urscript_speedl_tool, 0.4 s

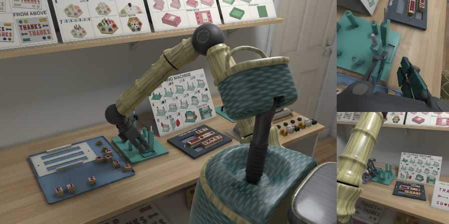R -100 820 1279, 43 85 31, 58 0 -81, 36. Camera 914, 1 45 89, 100 -3 0

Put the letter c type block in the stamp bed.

speedl(in_tool([-0.177, -0.048, -0.106, -0.03, 0.00, 0.03]), a=5)
rq_move(173)
